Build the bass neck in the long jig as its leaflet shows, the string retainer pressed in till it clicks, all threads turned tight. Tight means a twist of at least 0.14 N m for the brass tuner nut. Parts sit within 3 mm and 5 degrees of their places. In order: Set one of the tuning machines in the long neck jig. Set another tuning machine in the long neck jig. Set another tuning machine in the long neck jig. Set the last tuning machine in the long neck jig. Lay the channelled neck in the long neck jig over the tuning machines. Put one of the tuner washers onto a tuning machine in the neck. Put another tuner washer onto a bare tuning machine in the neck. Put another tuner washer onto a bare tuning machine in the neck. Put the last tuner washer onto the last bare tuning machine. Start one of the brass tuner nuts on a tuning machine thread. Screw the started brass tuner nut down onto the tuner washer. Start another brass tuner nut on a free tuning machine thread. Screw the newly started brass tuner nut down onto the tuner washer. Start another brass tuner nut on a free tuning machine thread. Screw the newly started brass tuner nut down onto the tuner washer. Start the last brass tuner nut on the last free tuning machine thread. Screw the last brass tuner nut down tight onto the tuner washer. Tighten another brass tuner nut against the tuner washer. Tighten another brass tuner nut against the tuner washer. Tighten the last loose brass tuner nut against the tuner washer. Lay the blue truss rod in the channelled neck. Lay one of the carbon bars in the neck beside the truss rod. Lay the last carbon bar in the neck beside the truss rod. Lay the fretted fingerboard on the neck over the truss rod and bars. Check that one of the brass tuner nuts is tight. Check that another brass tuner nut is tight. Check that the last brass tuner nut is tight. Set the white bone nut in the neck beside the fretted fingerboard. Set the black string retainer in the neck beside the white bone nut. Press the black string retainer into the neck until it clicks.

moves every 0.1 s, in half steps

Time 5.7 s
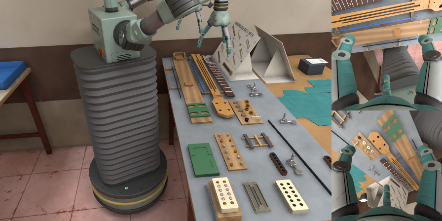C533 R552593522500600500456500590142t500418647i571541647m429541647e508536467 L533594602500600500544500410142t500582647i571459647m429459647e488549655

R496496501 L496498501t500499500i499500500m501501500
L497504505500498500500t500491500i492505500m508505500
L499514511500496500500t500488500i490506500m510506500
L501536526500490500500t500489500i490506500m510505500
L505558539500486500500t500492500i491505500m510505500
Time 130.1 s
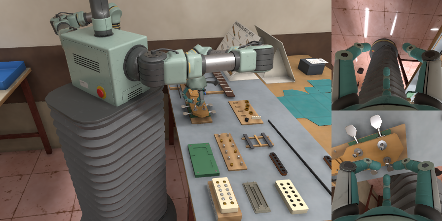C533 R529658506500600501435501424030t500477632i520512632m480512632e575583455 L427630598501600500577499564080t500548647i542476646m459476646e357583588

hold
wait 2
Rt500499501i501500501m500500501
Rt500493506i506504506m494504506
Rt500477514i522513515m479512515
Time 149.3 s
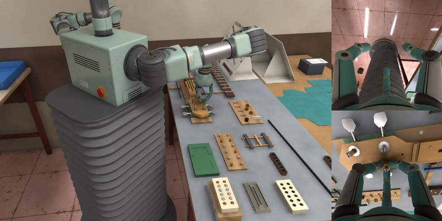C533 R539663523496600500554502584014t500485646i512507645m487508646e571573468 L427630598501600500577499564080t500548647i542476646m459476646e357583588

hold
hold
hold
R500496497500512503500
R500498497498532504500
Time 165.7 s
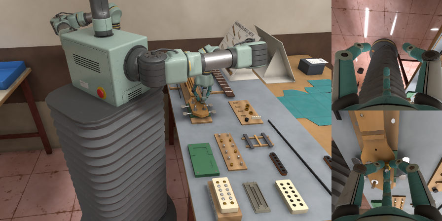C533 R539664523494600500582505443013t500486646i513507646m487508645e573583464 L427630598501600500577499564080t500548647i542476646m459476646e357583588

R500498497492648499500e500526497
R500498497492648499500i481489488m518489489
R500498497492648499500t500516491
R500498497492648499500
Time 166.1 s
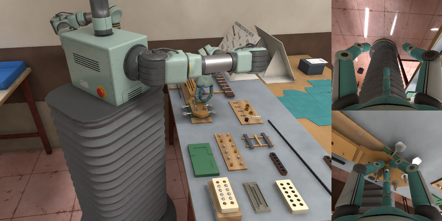C533 R539664523494600500509500400013t500486646i513507645m487508646e573587463 L427630598501600500577499564080t500548647i542476646m459476646e357583588

R499498496492648499500m518489488
R499498496492648499500t500514493i483491490m516490490
R499498496492648499500t500512494i484492491m514491491
R499498496493648501500t500510495i486493493m512492493
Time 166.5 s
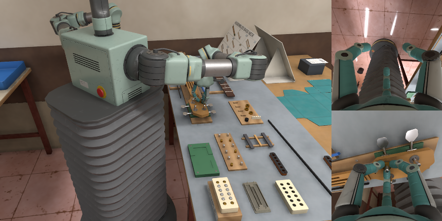C533 R539664524495600500430496429013t500486646i513508646m487508646e573593461 L427630598501600500577499564080t500548647i542476646m459476646e357583588

R499498496492648499500i486492492
R499498496492648499500t500512494i484491490m514491491
R499498498492648499500t500511494i485491491
R499498498493648501500t500513493i483490489m515490490
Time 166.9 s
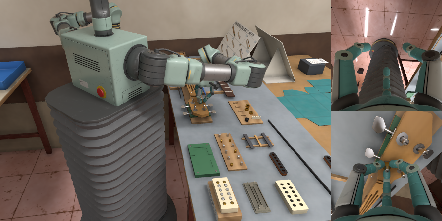C533 R539664523495600500400495497013t500486646i513508646m487508646e572600460 L427630598501600500577499564080t500548647i542476646m459476646e357583588

R499498498493648501500t500511495i485491491m513491492
R499498496493648501500t500510496i485492492m512492493
R497498497492648499500
R499498498493640501500t500508496i488494493m510493494
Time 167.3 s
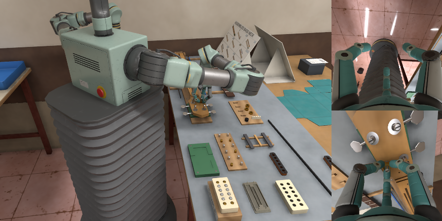C533 R539664523495600500434497575014t500486646i513508646m487508646e571607459 L427630598501600500577499564080t500548647i542476646m459476646e357583588

R499496498494598502500t500503499i496498498m504497498
R500496497498552501500t500499500i501500500m499500500
Rt500498500i502501500m498501500
Rt500497500i502501500m497501500
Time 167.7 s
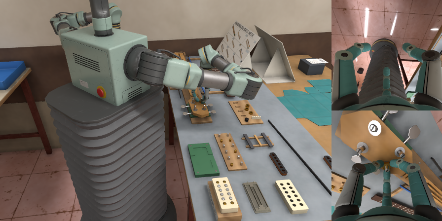C533 R539663523494600500472498596018t500484646i515508647m486509646e570611459 L427630598501600500577499564080t500548647i542476646m459476646e357583588

R499496498500500500500t500498499i502501499
Rm499501500
Rt500498500i502501500m499501500
Rt500497501i502502501m498501501
R500488497
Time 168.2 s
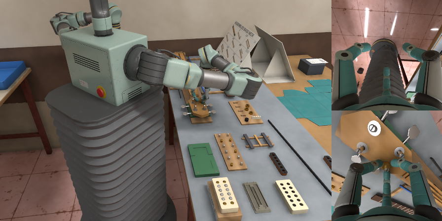C533 R539663523494600500472498596023t500481646i517509646m484510646e570610459 L427630598501600500577499564080t500548647i542476646m459476646e357583588

R502474496500498500500
R509456498500488500500
R521446497502472499500
R541452498504444499500
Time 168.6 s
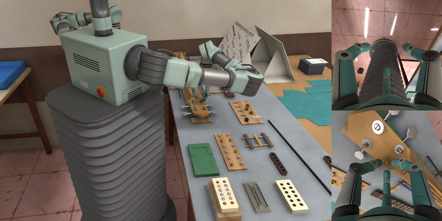C533 R540658523495600500466498594026t500479646i518511647m482510647e571606459 L427630598501600500577499564080t500548647i542476646m459476646e357583588

R561464497504418499500
R578478498504396499500
R585488497506386498500
R587496498506382498500
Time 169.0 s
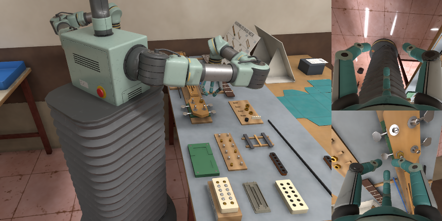C533 R550653523495600500428497570026t500479646i518511647m482510647e574597456 L427630598501600500577499564080t500548647i542476646m459476646e357583588

R585500497506380498500
R587504498505380496500
R587506498505380496500
R587510498505380496500
